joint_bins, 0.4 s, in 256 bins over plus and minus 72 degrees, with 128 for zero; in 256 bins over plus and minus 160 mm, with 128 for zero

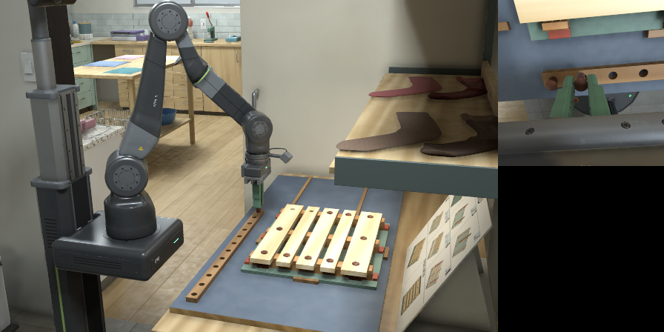R joints -28 25 109 0 46 28, 411 113 74, 0 0 -100, -1 -100 0, 15. Torso joints 445. Base. Camera 858 -1387 685, -29 91 -30, 96 30 -2

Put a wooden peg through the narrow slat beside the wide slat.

134 139 104 128 141 122 0 128 128 128 128
